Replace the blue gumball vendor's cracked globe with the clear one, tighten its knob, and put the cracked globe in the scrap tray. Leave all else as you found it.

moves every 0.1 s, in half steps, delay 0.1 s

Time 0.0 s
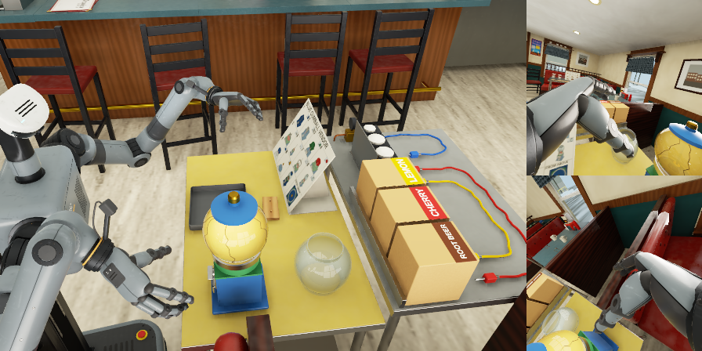C539 R457663372565558549542527413096t517487622i529606624m506607625r482607621e380692320 L482664520527545415410543494096t517513622i529394624m506393625r482393621e383716550

hold
R500498500 L500498500
R500490500e500490500 L500490500e500490500
R500480500e500480500 L500480500e500480500
R500472500e498472500 L500470500e500470500
R498464500e500464500 L498462500e500464500
R498454500e502456500 L498454500e502456500
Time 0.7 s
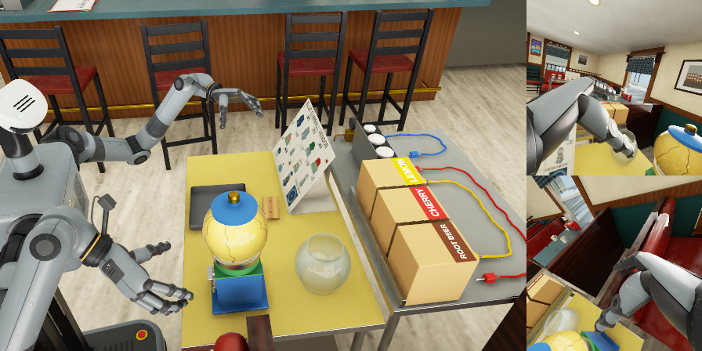C539 R458659372565558549542527413096t517487622i529606624m506607625r482607621e380688320 L482660520527545415410543494096t517513622i529394624m506393625r482393621e383712550

R500446500e506448499 L500448500e504452502
R500452500e504452499 L500452500e502454502
R500458500e500460500 L500458500e500460500
R500460500e500460500 L500460500e500460498
R500458500e500458500 L500458500e500458500
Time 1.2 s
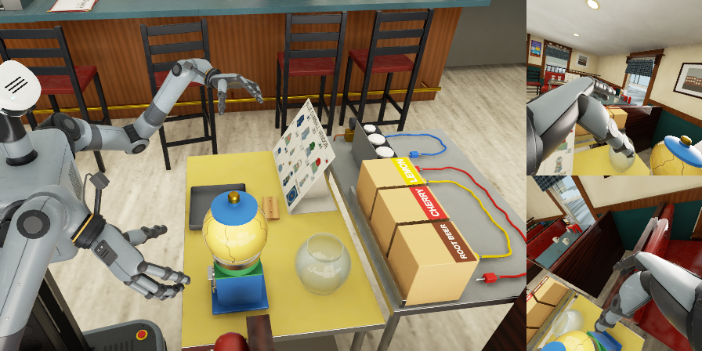C539 R457647372565558549542527413096t517487622i529606624m506607625r482607621e381676320 L482647520527545415410543494096t517513622i529394624m506393625r482393621e384700550

R500458500e500458500 L500458500e500458500
R500460500e498460500 L500460500e498460500
R500458500e500458500 L500458500e500458500
R500460500e500460500 L500460500e500460500
R500462500e500462500 L500462500e500462500
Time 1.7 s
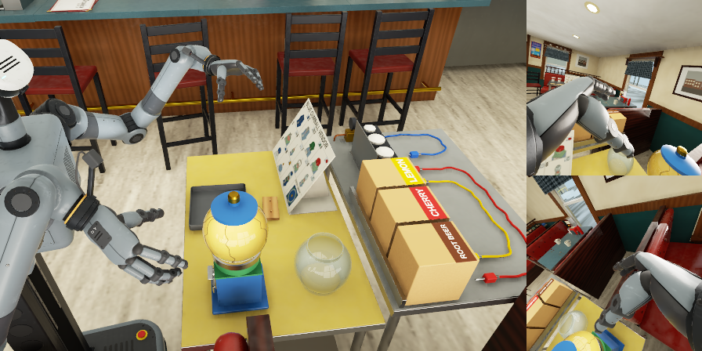C539 R458636372565558549542527413096t517487622i529606624m506607625r482607621e381665320 L482636520527545415410543494096t517513622i529394624m506393625r482393621e384689550

R500462500e500464500 L500464500e498464500
R500458500e500458500 L500458500e500460500
R500460500e500460500 L498458500e500460500
R498462500e498462500 L498462500e498462500
R498462500e500462500 L500462500e498462500
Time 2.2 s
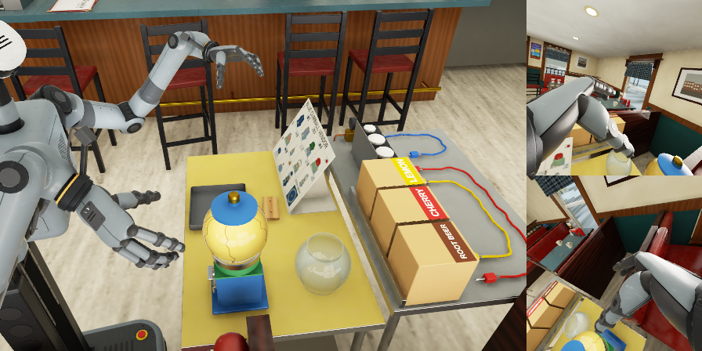C539 R458625372565558549542527413096t517487622i529606624m506607625r482607621e381654320 L482625520527545415410543494096t517513622i529394624m506393625r482393621e384678550

R500460502e500460500 L500460500e500460500
R500460502e500460500 L500460500e500460500
R500462500e500462500 L500462500e500460500
R500460500e500462500 L500460500e500460500
R500458500e500460500 L500458500e500460500
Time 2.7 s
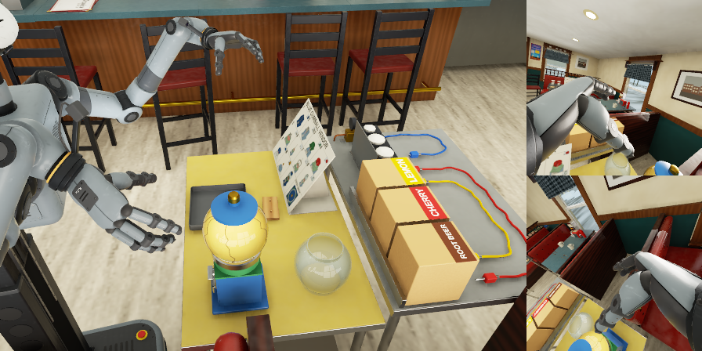C539 R457614372565558549542527413096t517487622i529606624m506607625r482607621e381643320 L482615520527545415410543494096t517513622i529394624m506393625r482393621e384667550

R500458500e500458500 L500458500e500460500
R500460500e498460500 L500460500e500460500
R500466500e496466501 L500466500e498464498
R500474500e494474501 L500474502e494470497
R498484500e494484501 L498484500e496480498
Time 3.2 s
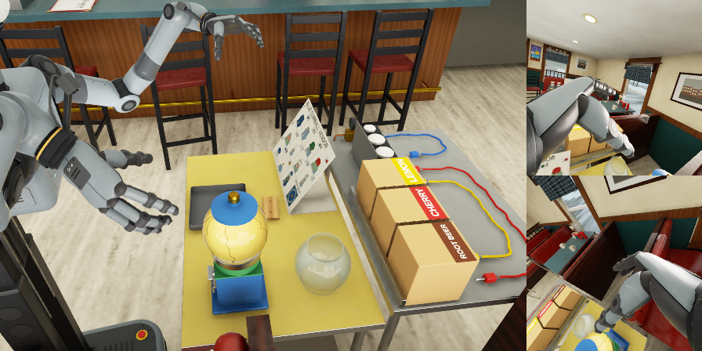C539 R458605372565558549542527413096t517487622i529606624m506607625r482607621e380633320 L482605520527545415410543494096t517513622i529394624m506393625r482393621e384657550

hold
hold
hold
R502498500 L502498502
hold
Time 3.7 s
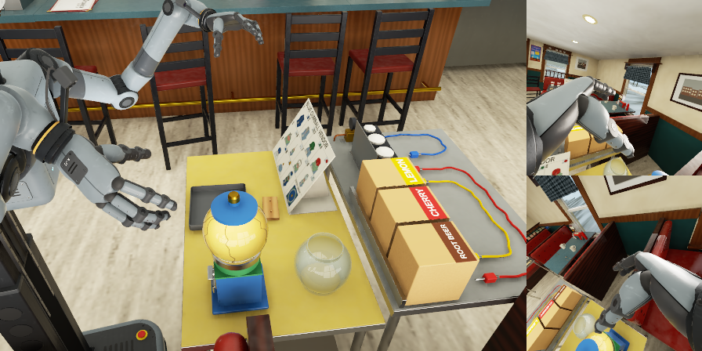C539 R457602372565558549542527413096t517487622i529606624m506607625r482607621e380631320 L482603520527545415410543494096t517513622i529394623m506393625r482393621e383654549

hold
Lr500502501
Lr502525501
Lr505554485
Lr504558459
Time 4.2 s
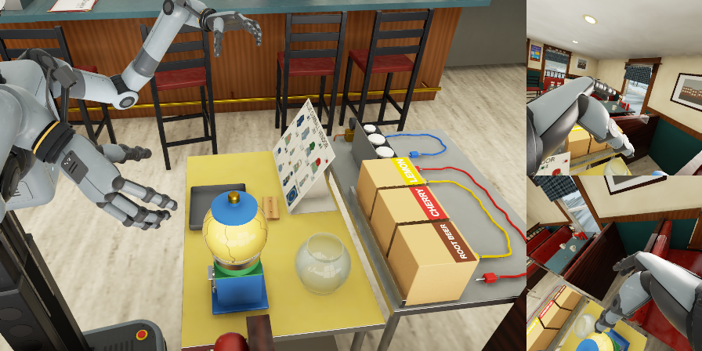C539 R457602372565558549542527413096t517487622i529606624m506607625r482607621e380631320 L482602520527545415410543494096t517513622i529394623m506393625r484410623e383654549

Lr502537448
hold
Lr500502485
Lr500500495
hold
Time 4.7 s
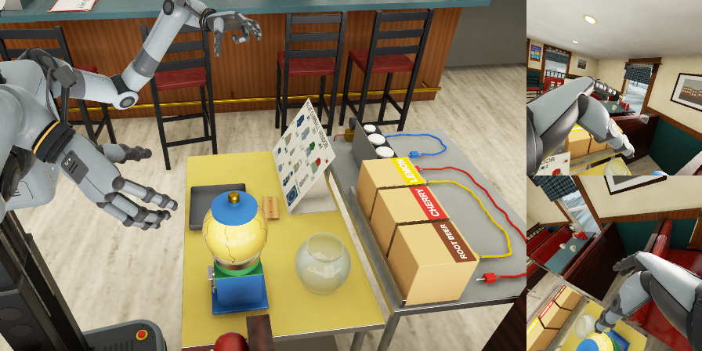C539 R457602372565558549542527413096t517487622i529606624m506607625r482607621e380631320 L482602520527545415410543494096t517513622i529394623m506393625r487460568e383654549

Rm500492500r500498500
Rm500470495r502475501
Rm500448475r505446485
Ri500499500m500449455r504442459
Rm500471459r502463447
Rr500487467
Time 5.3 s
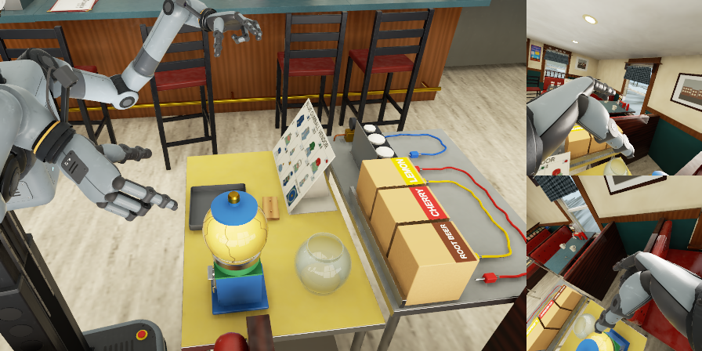C539 R457602372565558549542527413075t517487622i529605624m506553599r487552604e380631320 L482602520527545415410543494096t517513622i529394623m506393625r487460567e383654549

Rm500499492
Rr500500495
Rr500501496
R500500502
R499502508504496501500
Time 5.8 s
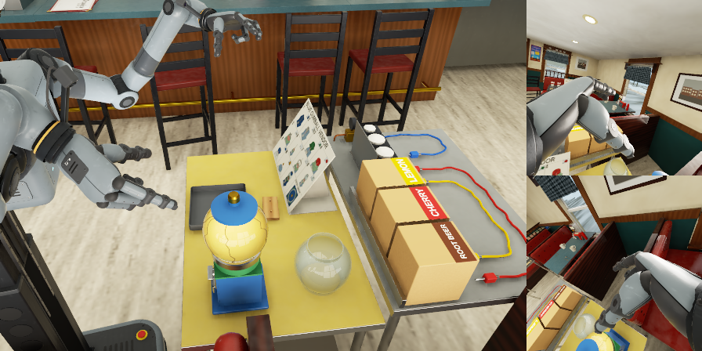C539 R457602372565558549542527413071t517487622i529605624m506544575r487540568e380631320 L482602520527545415410543494096t517513622i529394623m506393625r487460567e383654549

R498504516508492503500
R497504522511488506500
R496504528515486506500e500502500
R495506536519482507500e498504502
R492504543523480509500e500506500
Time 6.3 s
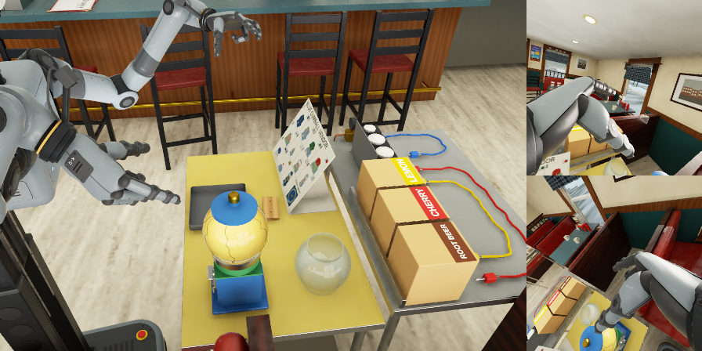C539 R457603377559555559547535419071t517487622i529605624m506544575r487540567e380632320 L482602520527545415410543494096t517513622i529394623m506393625r487460567e383654549

R488500547529478510500e500508502
R485496553533474512500e502514500
R481490554539472513500e503512504
R479482556544472516500e505512505
R475472553550470519500e503514504
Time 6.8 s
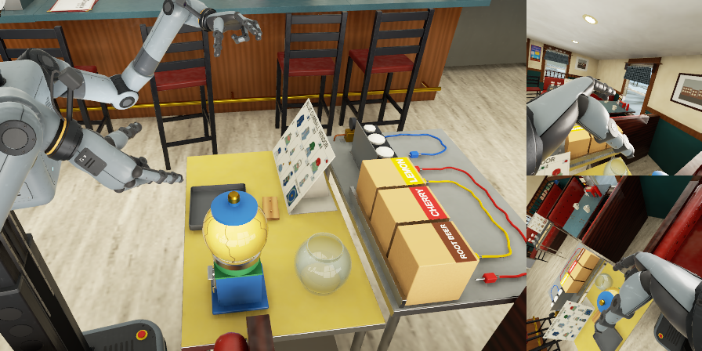C539 R453602391539540583558559444071t517487622i529605624m506544575r487540567e381633321 L482602520527545415410543494096t517513622i529394623m506393625r487460567e383654549

R471460551556470519500e501518504
R472448543562472522500e503518506
R476436533565472527500e503518504
R479426520571474531500e503518506
R485420504574476536500e501520506
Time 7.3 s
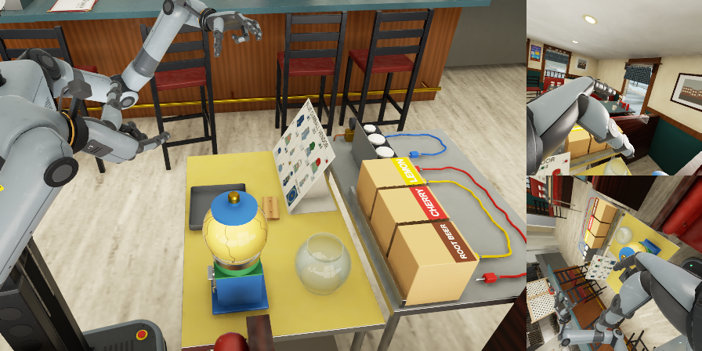C539 R445589405512496599552586498071t517487622i529605624m506544575r487540567e382637322 L482602520527545415410543494096t517513622i529394623m506393625r487460567e383654549

R495418491575478542500e499518506
R507422481576478550500e497514506
R518428470575478558500e492512503
R533440460574480566500e488510502
R551454452573482574500e486510502
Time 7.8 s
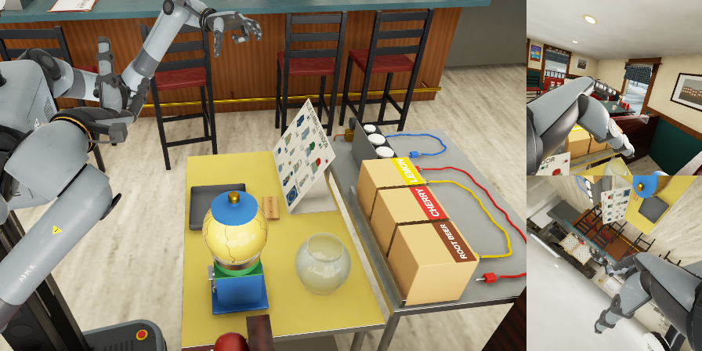C539 R445566401509436577510577563071t517487622i529605624m506544575r487540567e382640323 L482602520527545415410543494096t517513622i529394623m506393625r487460567e383654549

R567470448570482580500e482506500
R579488448568482585500e484502500
R588510455565484589500e482500500
R593534466561484593500e480496497
R593560480556482598500e480492495
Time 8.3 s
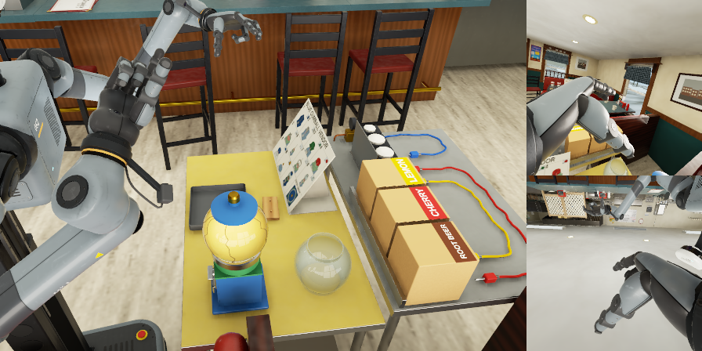C539 R465559387555424533461512591071t517487622i529605624m506544575r487540567e378640323 L482602520527545415410543494096t517513622i529394623m506393625r487460567e383654549

R589588495551482601500e480490495
R579616510547482605500e480488495
R565640525542480608500e482488496
R545658538536480610500e484488496
R524672547528482609500e486490496
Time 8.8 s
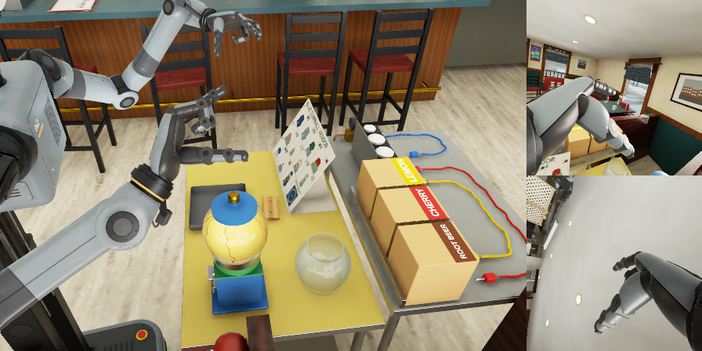C539 R489587386596487524474435572071t517487622i529605624m506544575r487540567e373637321 L482602520527545415410543494096t517513622i529394623m506393625r487460567e383654550

R504672549515486601500e494496499
R493646541495488582500e508504501
R493608523478492560500e520510503
R493578511467490540500e526510503
R494562501462490529500e531512506
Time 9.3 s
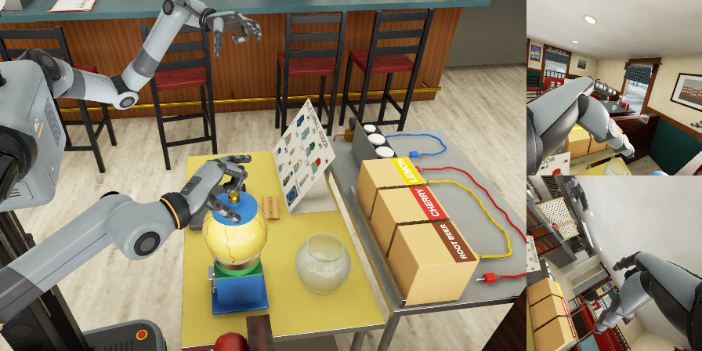C539 R491629396575557534525429566071t517487622i529605624m506544575r487540567e374637322 L482602520527545415410543494096t517513622i529394623m506393625r487460567e383654549

R490552497461486523500e533512506
R485544494463484521500e531510506
R480538495465482520500e529510506
R479532493467482518500e531510508
R477528493470480516500e529508508
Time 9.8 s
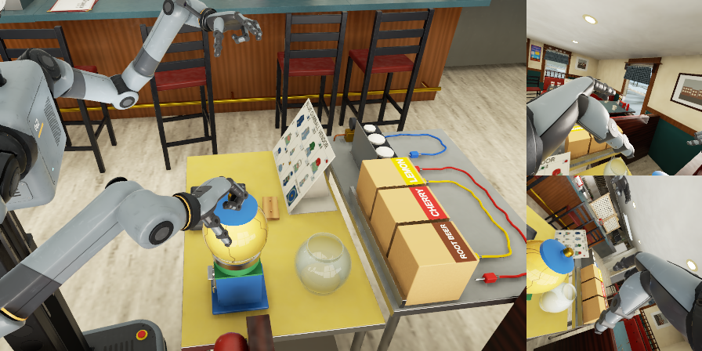C539 R487644396556581519527461588071t517487622i529605624m506544575r487540567e382640323 L482602520527545415410543494096t517513622i529394623m506393625r487460567e383654549

R475522491474480515500e527506508
R475518491476480515500e524504505
R475514491478482513500e525504507
R479510491480482512500e522502505
R481508491483484510500e518502504
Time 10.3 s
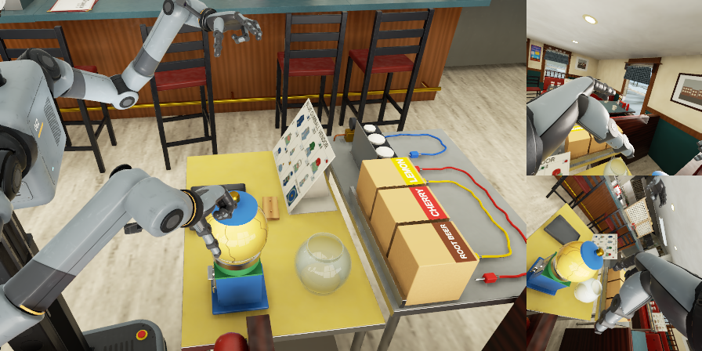C539 R480650393542591507514486598071t517487622i529605624m506544575r487540567e388643325 L482602520527545415410543494096t517513622i529394623m506393625r487460567e383654549

R483506492485486506500e514500504
R485504492489488507500e512500504
R489502494491490505500e510500501
R493502495494492503500e508500501
R494502497e506500503
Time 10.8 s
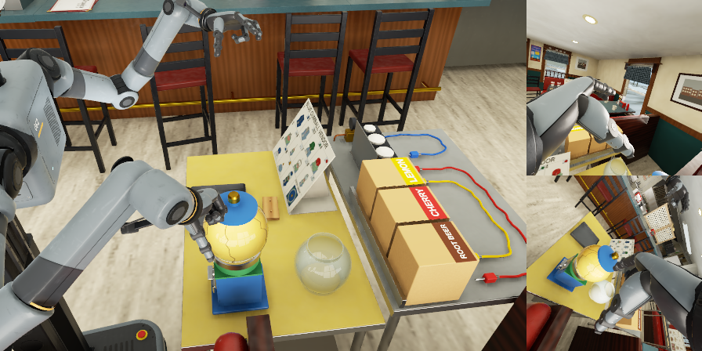C539 R476652391536593501502498600071t517487622i529605624m506544575r487540567e392643326 L482602520527545415410543494096t517513622i529394623m506393625r487460567e383654549

hold
R500500500500500502500
hold
hold
L497506477510510497500t500499500i500501500m500501500
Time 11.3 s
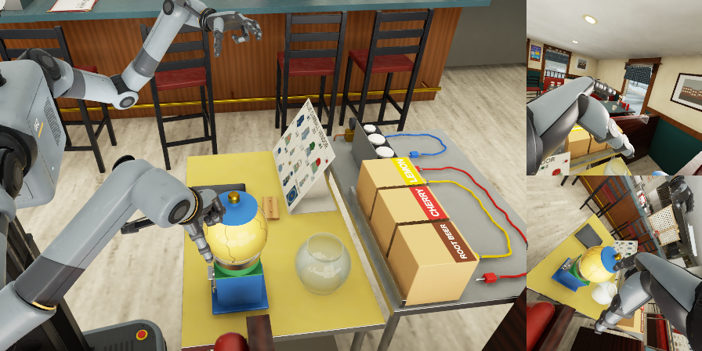C539 R475652390534594500500500600071t517487622i529605624m506544575r487540567e393643326 L482602520527545415410543494096t517513622i529394623m506393625r487460567e383654549

L492512451521522495500t500494502i499506501m500507500
L487518428532532490500t500488502i499511501m500512500
L485522415540540487500t500486501i499514501m500512500
L479526411542544485500t500489500i499512500m500512500
L477528414541544483500t500491499i499511500m500512500
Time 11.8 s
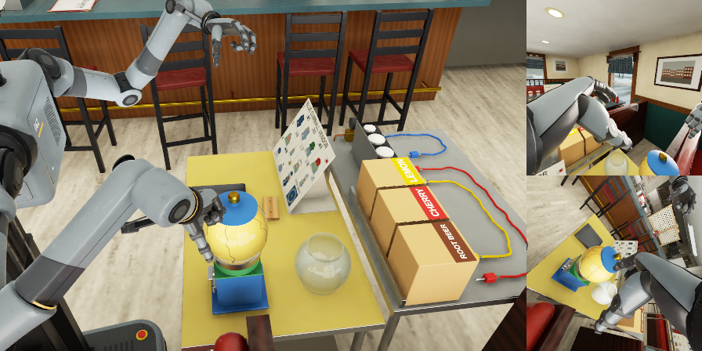C539 R475652391534594500500500600071t517487622i529605624m506544575r487540567e393643326 L479607506512562422415547524080t517501624i528406625m506404625r487460567e388651549

L474528418541546483500t500489500i499511500m500512500
L472528422539546483500t500492500i499506500
L469530425537548483500t500489500i500504500r500500499
L469532429537548483500t499500500m500502500r500501500
L468532433535548482500t500497500i500503500m500504500r500500501
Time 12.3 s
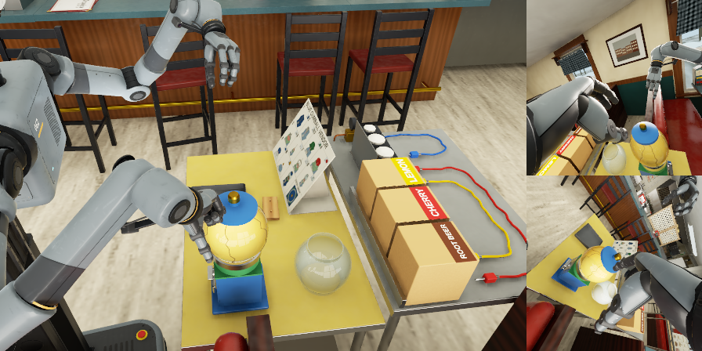C539 R475652391534594500500501600071t517487622i529605624m506544575r487540567e393643326 L471615485496585448444541572051t517487624i527420625m506419625r487460566e397644545

L466534437535550482500t501491499i500506499m500506499r500500499
L465534441533550482500t502476495i499512498m500511497r500500497
L467532443532552484500t500499500i500501500m500501500r500499500
L466532447530552486500t499508501i500496501m500497501r500500501
L468532450528550485500r500500502e529470476
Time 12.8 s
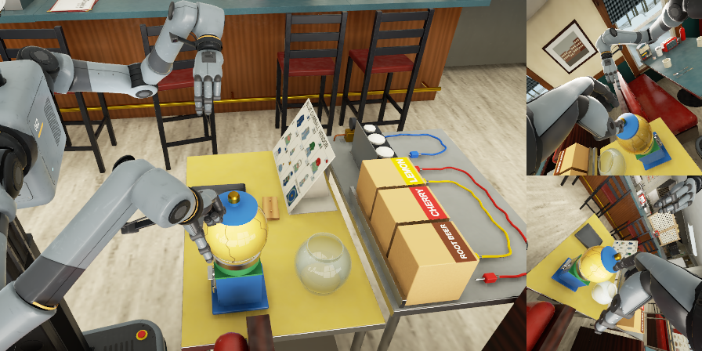C539 R475652391534594500500501600071t517487622i529605624m506544575r487540567e393643326 L462625469495598480490519598026t518471622i526429624m506428623r487460565e406638538

L473528460524544489500e522462489
L477520473519534494500m500499500e514460498
L487512488508518497500e506476503
hold
L500500502500500500500
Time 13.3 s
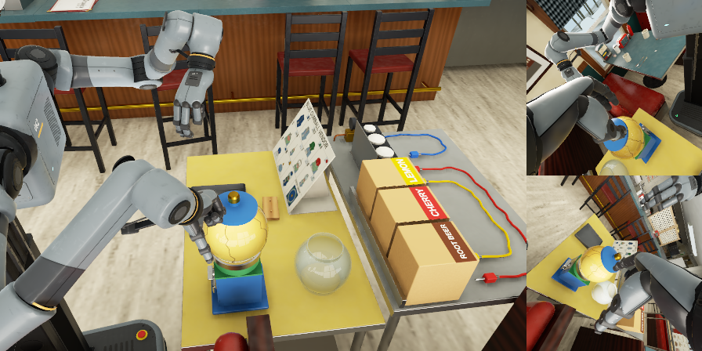C539 R475652390534594500500500600071t517487622i529605624m506544575r487540567e393643326 L456631461500600500526500597043t517483623i526423625m506423624r487460567e411630535

hold
B501500499
B509500489
B523499472
R504502499 L506502499 B537498453
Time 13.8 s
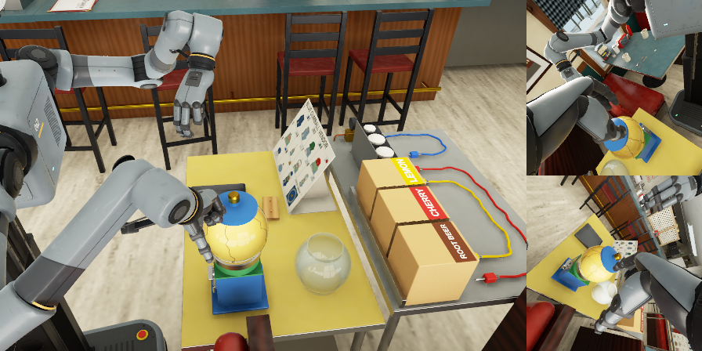C539 R475652390534594499500500600071t517487622i529605624m506544575r487540567e393643326 L457631460500600500527500596043t517483623i526423625m506423624r487460567e413630535

B545498444
B546498446
B538498455
B524499471
hold
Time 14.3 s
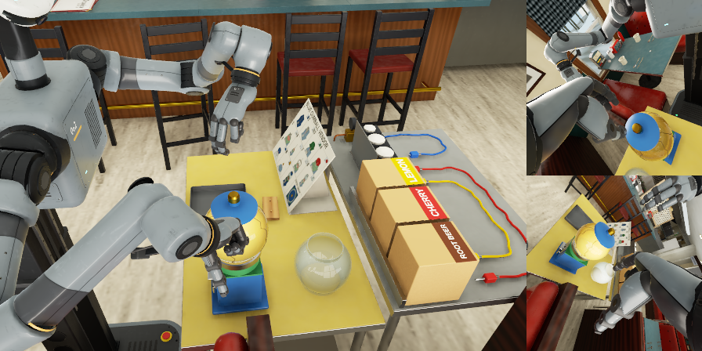C539 R487653370532594493519501598071t517487622i529605624m506544575r487540567e392643323 L483632442499600500544500590043t517483623i526423625m506423624r487460567e451630524

R475490507 L473490507
R477490509
hold
L508504499
hold
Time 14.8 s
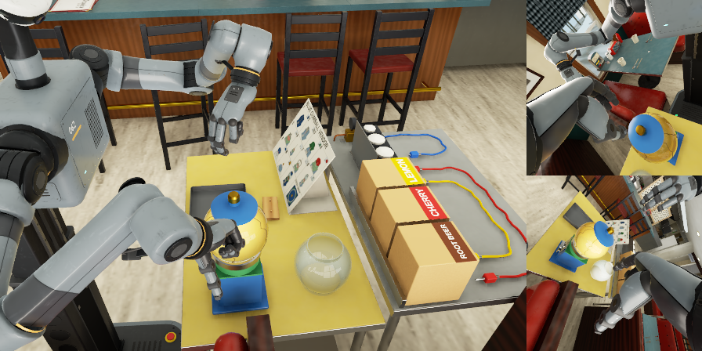C539 R484651369534594493520500598071t517487622i529605624m506544575r487540567e392643323 L480630442501600500545500589043t517483623i526423625m506423624r487460567e454629523

hold
hold
hold
hold
L496526501
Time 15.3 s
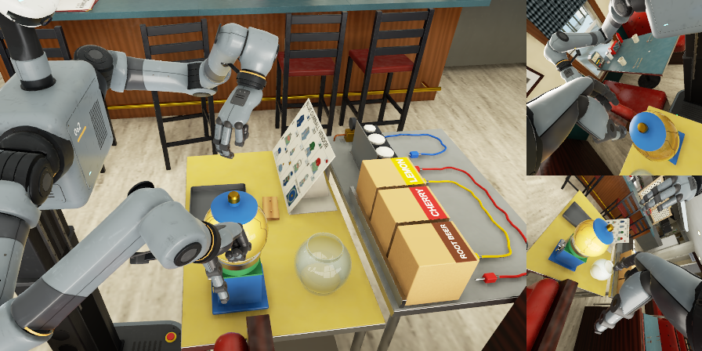C539 R486652368533594493520500598071t517487622i529605624m506544575r487540567e392643323 L483632441500600500545500589043t517483623i526423625m506423624r487460567e454630523

L502560498
L501588496
L494600497500502500500
L490604501
L490596501
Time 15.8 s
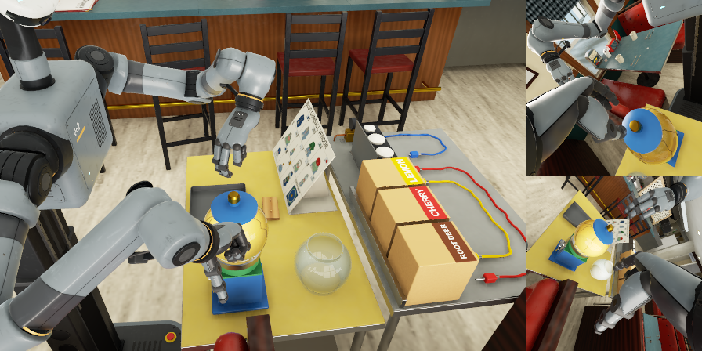C539 R487652368533594493520500598071t517487622i529605624m506544575r487540567e392643323 L482648441500600500546500589043t517483623i526423625m506423624r487460567e450639526

L494576499
L500556498
L502540500
L500528500
L500516500
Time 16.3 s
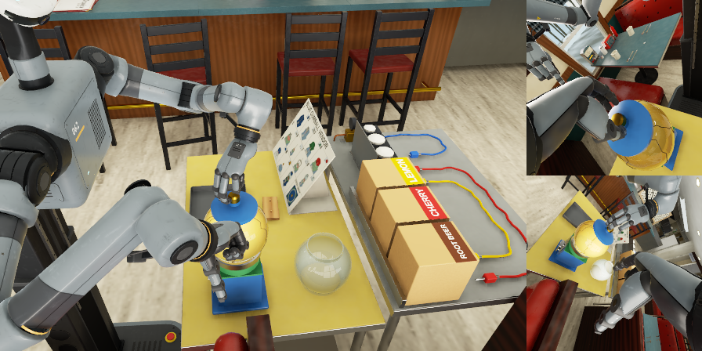C539 R486652368533594493520500598071t517487622i529605624m506544575r487540567e392643323 L480667441500600500546500589043t517483623i526423625m506423624r487460567e445647528

hold
hold
hold
hold
hold
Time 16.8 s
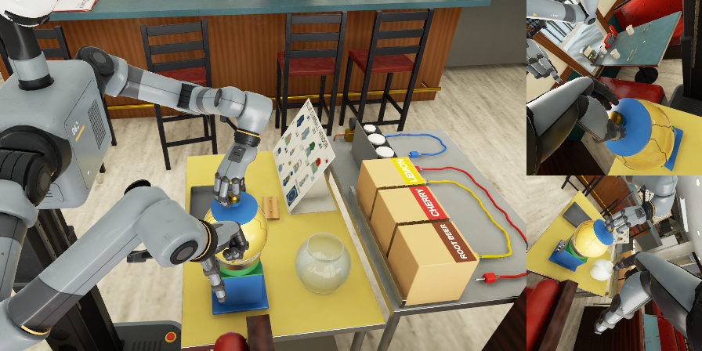C539 R486652369533594493520500598071t517487622i529605624m506544575r487540567e392643323 L480669441500600500546500589043t517483623i526423625m506423624r487460567e444648528

hold
L500498502
hold
hold
hold
L506502499t500494500i499506500m500505500
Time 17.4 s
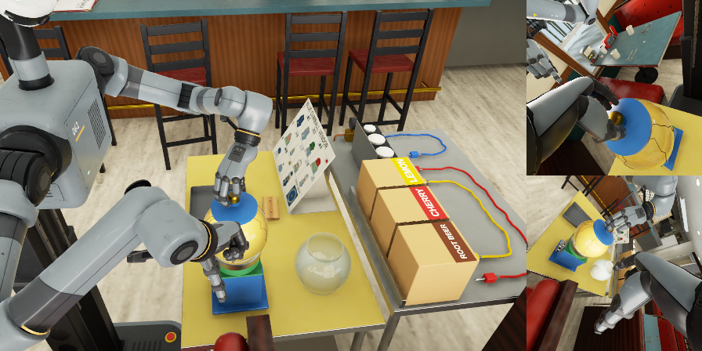C539 R486652369533594493520500598071t517487622i529605624m506544575r487540567e392643323 L480669441500600500546500589043t517483623i526423625m506423624r487460567e444648528

R500500500 L510504497t500489500i499512500m500511500
L508504497t500488500i499513500m500512500
Lt500489500m500512500
Lt500502500i500502500m500505500
Lt501494498i500505498m500502498r500500499
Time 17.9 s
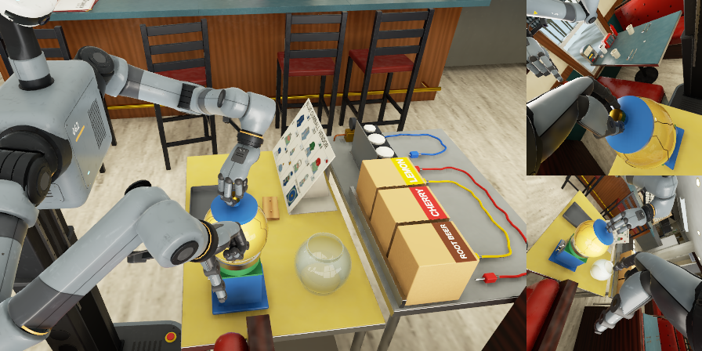C539 R486652368533594493520500598071t517487622i529605624m506544575r487540567e392643323 L482669440500600500546500589023t517474624i525434625m506435625r487460567e445648527

Lt502479493i499512496m500508496r500500497
Lt503467488i499517494m500513494
Lm500513494r500500497
Lt503468488i499518494m500515494r500500497
L500498500t504468487r500500497
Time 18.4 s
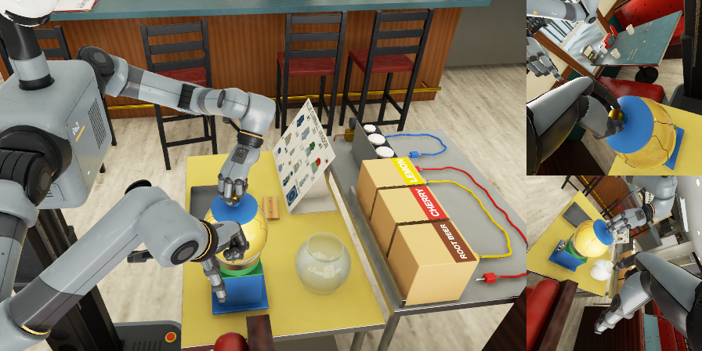C539 R486652369533594493520500598071t517487622i529605624m506544575r487540567e392643323 L482670440500600500546500589020t517472623i525436625m506435624r487460563e445648527

Lt504467486i498519493m500516493r500500497
Lr500500497
Lt504466486
Lt504466485i498520493r500499498
Lt504465485m500517493r500499498
L500500500
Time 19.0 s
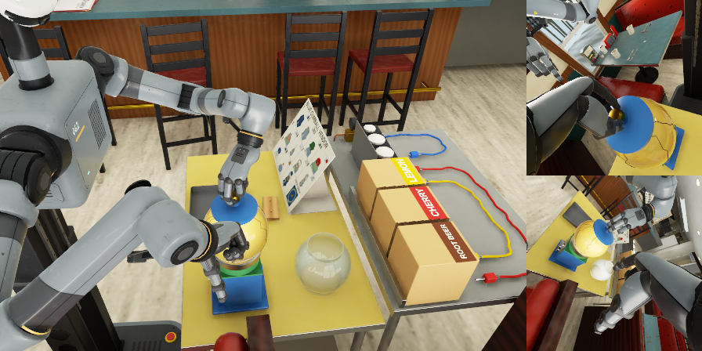C539 R486652368533594493520500598071t517487622i529605624m506544575r487540567e392643323 L482670440500600500546500589020t517472623i525436625m506436624r487459558e445648527

L500508500
L500520500r500499499
L500526500
L502532500502498500500
L502534500502488502500
L502530502502478502500
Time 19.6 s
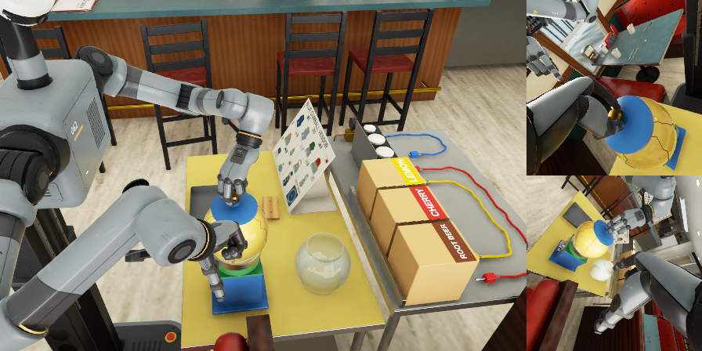C539 R485652369533594493520500598071t517487622i529605624m506544575r487540567e392643323 L482670440501600499545500589019t516472623i525437625m506436624r487458556e444648527

L504530502502472502500
L504530502502472502500
L504530502502474502500
L506528503503474504500
L506528503503474504500
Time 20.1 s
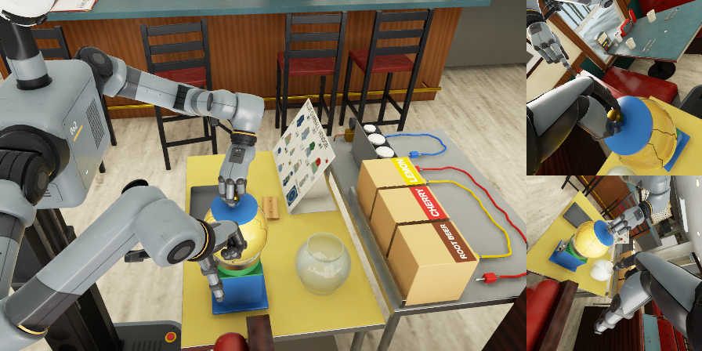C539 R485652369533594493520500598071t517487622i529605624m506544575r487540567e392643323 L481671440502600498524501597019t512473623i525440624m506436623r487458556e441651531

L506530503502476502500
L506528503502476502500
L508528503504474502500
L508528503503472504500t512465486i499514494m500515494r500499500
L508528503503470504500
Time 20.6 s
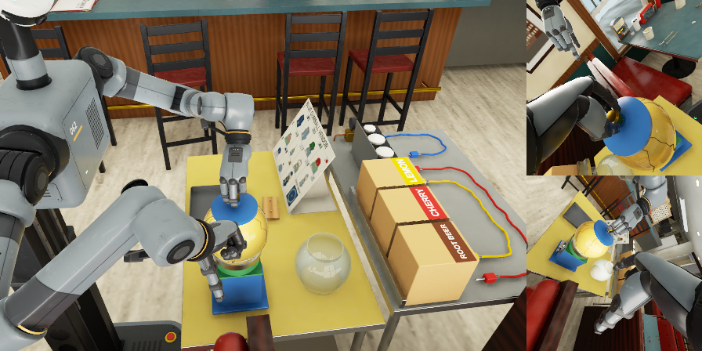C539 R485652369533594493520500598071t517487622i529605624m506544575r487540567e392643323 L481671440502600499503501600018t507473622i525441623m506436623r487458556e437653534

L508528503502468502500t513466487i499513495
L509528505502466502500
L509526505503462504500t515464486i499513495
L509526505503460504500
L507518507502460502500
